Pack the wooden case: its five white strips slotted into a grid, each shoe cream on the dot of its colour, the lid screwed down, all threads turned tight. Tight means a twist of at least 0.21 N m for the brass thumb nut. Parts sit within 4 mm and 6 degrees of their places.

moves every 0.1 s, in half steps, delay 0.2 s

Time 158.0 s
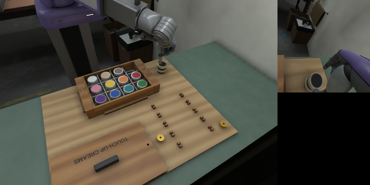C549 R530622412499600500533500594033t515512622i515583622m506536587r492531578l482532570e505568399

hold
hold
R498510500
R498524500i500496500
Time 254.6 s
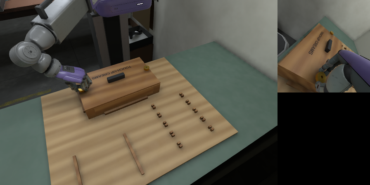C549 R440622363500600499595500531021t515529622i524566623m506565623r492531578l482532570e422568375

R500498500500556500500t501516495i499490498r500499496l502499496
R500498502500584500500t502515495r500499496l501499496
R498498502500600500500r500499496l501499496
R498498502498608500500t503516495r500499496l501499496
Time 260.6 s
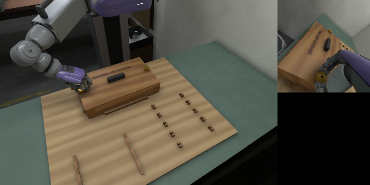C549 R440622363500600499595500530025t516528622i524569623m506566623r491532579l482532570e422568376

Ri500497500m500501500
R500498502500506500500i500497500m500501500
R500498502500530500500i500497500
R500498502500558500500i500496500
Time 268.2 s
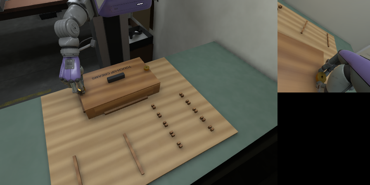C549 R440622364501600501487501401020t514530621i524564623m506565623r492528566l484531557e445567415

R500498500500598502500
R500498500500608502500
R500498500501616504500
R500498500501620504500
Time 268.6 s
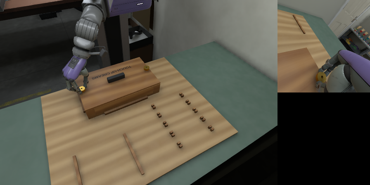C549 R440622364501600500424501435020t515530622i524564623m506564623r492528566l484531557e460567409

R500498500502620502500
R500498500502620502500
R500498500502618502500
R500498500502620500500
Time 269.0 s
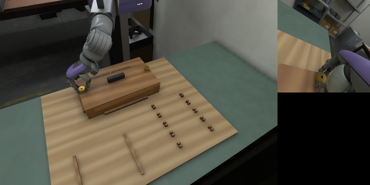C549 R440622364500600499402501518020t515529622i524564623m506564623r492528566l484531557e468568388

R500498500504608499500t501507498i499495499m500496499r500500499
R500498500504590499500t501500500i500501500m500499500r500500501l499500500
R498498500504560499500t500499500m500501500r499500500l500500499
R500498500502528500500i500501500r500500499l501500500
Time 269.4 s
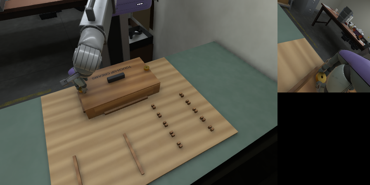C549 R440622364500600499443500582021t514529622i524564623m506565623r492528566l483531557e460568368

Rt500499500i500501500m500501500r500500499l501500500
Ri500501500
Rt500495500i500505500m500505500r500500501l500500501
Ri499508500m500507500r500502505l499500502
Rt501496500i499506500m500505500r500501506l499501507
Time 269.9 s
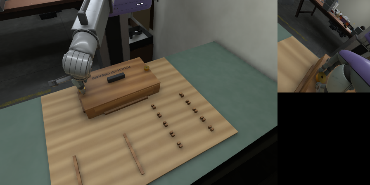C549 R440622364500600500454500589024t514527622i524567623m506567623r492528566l484531556e458568365

Rr500502508l500500510
R498498502500496500500r500502507l500501509
R498498502500472500500l499501508
R500496502500442500500
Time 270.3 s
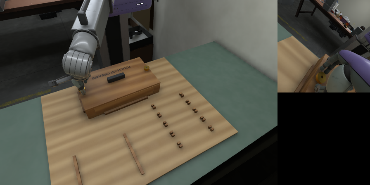C549 R440622364500600500454500589035t515523622i523573623m506573623r492530574l483531564e458568366

R500496502500414500500r500500501
R500496502500396500500
R500496502498388500500
R500498502498384500500
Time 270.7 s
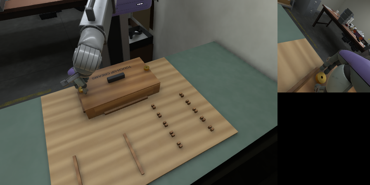C549 R440622364501600501417500556035t515523622i523573623m506573623r492531578l482532570e466568378

R500498502498382500500
R500498500498384500500
R500498502498384500500
R500498502498386500500
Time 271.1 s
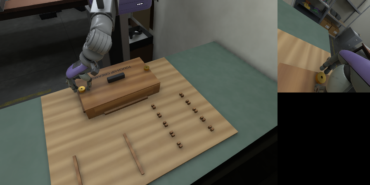C549 R440622364500600502403501474035t515523622i523573623m506573623r492531578l482532570e465567401

R498498502496394499500
R498496500496404499500
R498496500496408499500
R498498500498408498500
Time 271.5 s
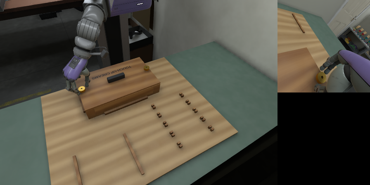C549 R440622364499600501453501412035t515523622i523573623m506573623r492531578l482532570e452566414

R496498501498406498500
R498498498500398498500
R500498498500390498500
R500498498500384498500
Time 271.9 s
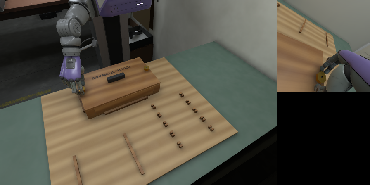C549 R440622364499600501520501402035t515523622i523573623m506573623r492531578l482532570e436567413

R500498500499384496500t500502500i500497500m501498500
R500500498501382496500t500505500i500493500m501494500
R500500498502388498500
R500498498502404498500t500504500i500493500m500494500
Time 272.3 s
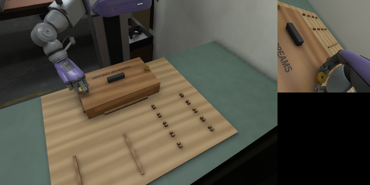C549 R440622364499600499587500451033t515524622i523572623m506572623r492531578l482532570e422568395

R500498500502426500500t500504500i500493499m500494500
R500498500502458500500t500499500i500493499m500494500
Rt500502499i500498499m500498499
Rt500509497i499495499m499497498r500500498l501500499
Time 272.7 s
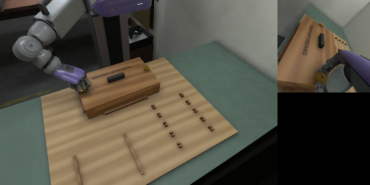C549 R440622364500600499599500513022t515527622i524564623m507564623r492531578l482532570e421568380

Rt501515495i499493498m499495497r500499496l502499496
Rt501513496
Rt501509498i499493499r500499496l502499496
Rt502509498r500499496l501499496
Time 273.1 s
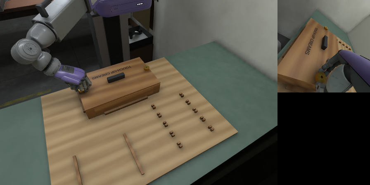C549 R440622363500600499599500515020t515529621i524564623m506564623r492531576l483531568e421568379

R499496504r500499496l501499496
Rm500496499r500499496l501500496
R498498502t502510497r500499496l501500497
Rt502512496i499493498m500495498r500499496l501500497
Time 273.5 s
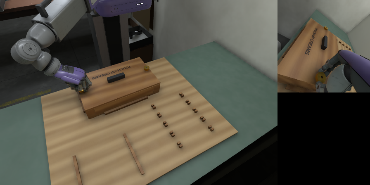C549 R440622364500600499599500515020t515528622i524564623m506564623r492529571l484530562e421568379

Rt502513496i499492498m500494497r500499496l500500498
R498498502500514500500t503514496i499491498m500493497r500499496
R498498502500542500500l500501499
R498498502500574500500r499500497l500501499
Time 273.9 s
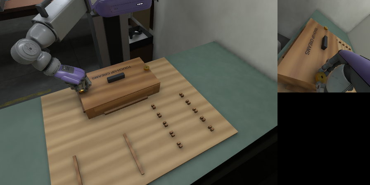C549 R440622363500600500599500511020t514529621i524564623m506564622r492528567l483530558e421568380

R501498504500598500500i498490498
R501498504498612500500
R501498504498618500500
R500498502498618500500r500501498
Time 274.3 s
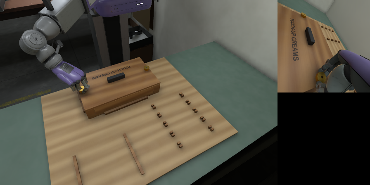C549 R440622364500600500585500447020t514529622i524564623m506564623r492528565l483531557e423568398

R498498502498618500500
R501498504498614500500
R501498504498602502500
R500496502498596502500
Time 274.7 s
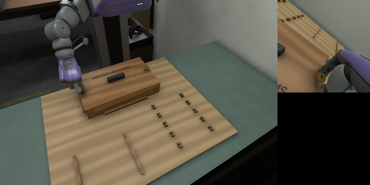C549 R440623364500600501515501401019t515529622i524564623m506564622r492529564l483531557e439567414

R502498502498594500500
R502498502498594500500
R500498502500600502500
R500498500500610502500
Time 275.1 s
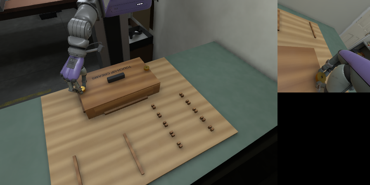C549 R440623364501600501448501414020t514529622i524564623m506564622r492529564l483531557e454567414

R500496500499604504500t502507498i499495499m500497499r500500499
R500496500501588504500t501500500i500501500m499500500r500499500
R500498502500560502500m500501500r499500500
R500498502500528500500t501500500i500502501r500500499
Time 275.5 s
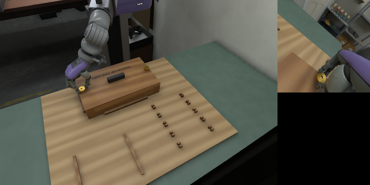C549 R440622364500600500404500472021t514528622i524563623m506565623r492528564l483531557e466567400

Rt500499500r500501500
Ri499501500m500501500
Rt500495500i500507500m500505500l500500501
Rt501494500i499510499m500507500r499501504l500500502
Rt501496500i500507499r499501506l500500508
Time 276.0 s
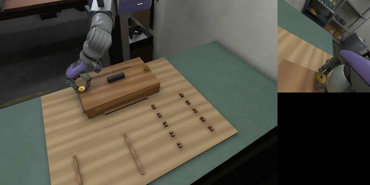C549 R440622364500600500401500484025t514527622i524566623m506566623r492529565l483531557e467567397

Ri500502499l500500506
Rt500503500i500497500m500499500r500502509l500502511
Rt500506500m500495500
Ri500496500r500501505
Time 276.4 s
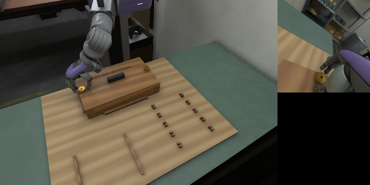C549 R440622364500600500401500484036t515522622i524574623m506573623r491530572l482531563e467567397

Rt500505500i500495500m500495500
Rt500504500i500495500m500495500l500500501
Rt500501500i500495500m500495500
Rt500499500i500495500m500495500
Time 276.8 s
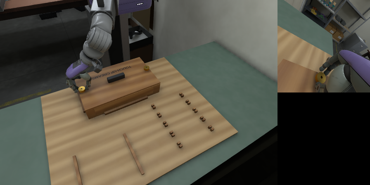C549 R440622364500600500401500484025t515528622i524568623m506567623r491531579l482532570e467567397

Rt500501500i500497500m500499500
Rt501512497i499496499m500495498r500500498l501500499
Rt503523491i498491497m499490495r500499496l501499497
R500500500500502500500t503528488i498487496m499486494l502499496
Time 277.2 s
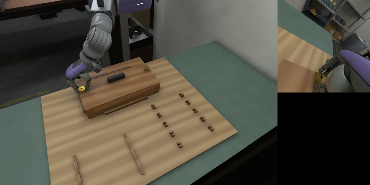C549 R440622364500600500401500484022t515527622i524565623m506564624r491531579l482532570e467567396

R500500500500522500500t502521492i499490498m500490496r500499496l502499496
R500498500500548500500t503521492i499489498m500490496r500499496l502499496
R500500500500564500500t504524490i498487497m500488495r500499496l501499496
R500500500500566500500t506527489i497486496m499486494r500499496l501499496
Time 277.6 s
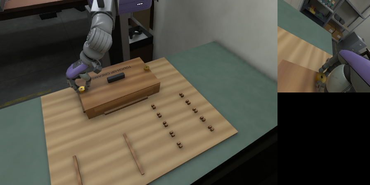C549 R440622364500600500400500495019t514531622i524565623m506563623r492530575l483531565e468568392

R500498500502544500500t508528487m499485493r500499496l500500497
R500498500502520500500t510528488r500499496l500500497
Rt512527488i498487496r500499496
Rr500499496l500500498
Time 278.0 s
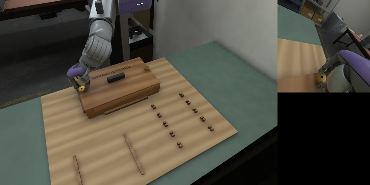C549 R440622364500600501405500532017t509531621i524563623m506564623r492529570l484530561e468568383

Ri498486496r500500496l500501498
R500498500500522500500
R500500500500550500500t512528488i497486496r500500497
R500500500500564498500
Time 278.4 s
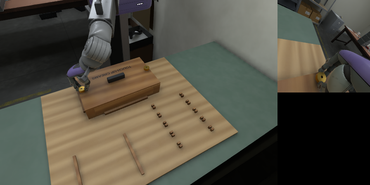C549 R440622364500600501406499535017t510532621i525564623m506563623r492528566l483530557e467568381

R498498500500566498500t513527488r500500497
R500498500500546500500
R498498498500520500500t515527487i496485495
hold
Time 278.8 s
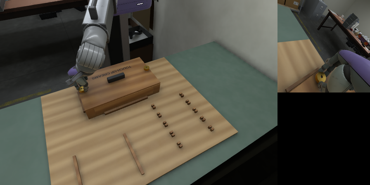C549 R440622364500600500429500571016t509532621i525564623m505562622r492528565l483531557e463568371

Rt517527487i496484495
hold
R498498498500512500500
R498498498500522500500t518527487i497483495
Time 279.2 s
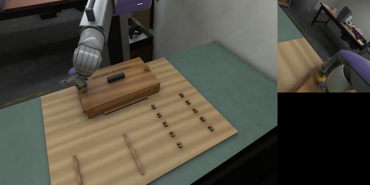C549 R440622364500600500432500574016t509533621i524565623m505562622r492528564l483531556e463568371

R498498498500528500500
R496498499500528500500t519527487
R496498499500520500500t520527486i496482494m500487494
hold
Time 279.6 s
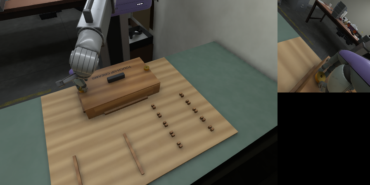C549 R441622364500600500444500583015t509533621i525564623m505562622r492528564l483531556e460568367

hold
Rt517524489i495484495m500489495
Rt508510497i498494498m500496498r500500499
Rt500499500i501500500m500501500r500499500l501500500
Ri501500500r499500500l500500499
Ri500501500m500501500r500500499l499500500
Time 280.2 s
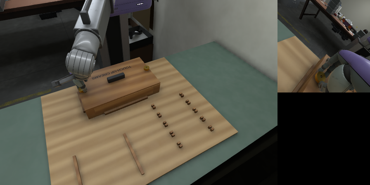C549 R440622364500600501448499586016t508532621i525565623m505562622r492528564l483531556e459568366

Rt502500500i499501500r500501500l500500501
Rt502498500i500503500m500502500l500500501
Rt504494500i500507500m500506500r500500503l501500503
Rt507493500i499506500m501507500r500499505l500500505
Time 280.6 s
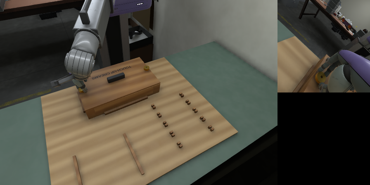C549 R440622364500600501449500586020t507530621i526566623m505564622r492528565l483531556e459568366

Rt507495501i498503500m501506500r499502509l500501509
Rt504498501i498501500m501503500r499502507l500500507
R500482502500496500500t501496500i499504500m501504500l500501507
R500460502500490500500t500494500i500508500m500507500r500501503l500501506
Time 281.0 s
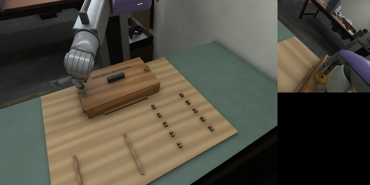C549 R440622363500600500449500586034t514523621i524572623m506571623r492529572l483531563e459568366

R500442502500472500500t500491500i500510500m500509500r500501503l500500504
R500436502500448500500t501489500i500511500m500510500r500501502l500501502
R500436502500436500500i500506500l500501502
R500440502500436500500
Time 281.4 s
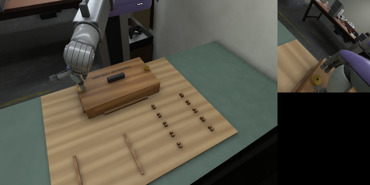C549 R440613364500600501436500577049t514516622i524581623m506580623r491531577l482531569e462559371

R500450500500446500500
R500464500500462500500
R498480500498480500500
R498492502498492500500
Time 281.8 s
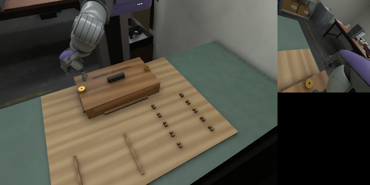C549 R440602363501600501410500543060t515510622i524585623m506585623r491532578l482532570e467550380

hold
hold
hold
hold
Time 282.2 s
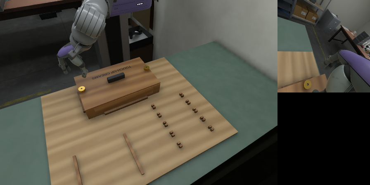C549 R440600364500600500407500538060t515510622i524585623m506585623r491532578l482532570e467549381

hold
hold
hold
hold
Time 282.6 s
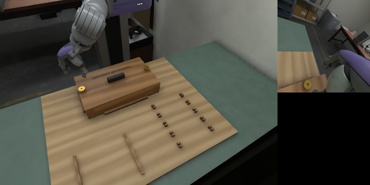C549 R440600364500600500407500538060t515510622i524585623m506585623r491532578l482532570e467549381

hold
hold
hold
hold
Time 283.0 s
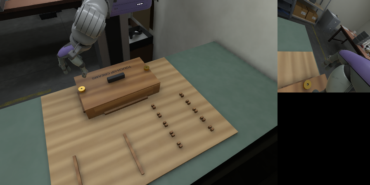C549 R440600364500600500407500538060t515510622i524585623m506585623r491532578l482532570e467549381

done
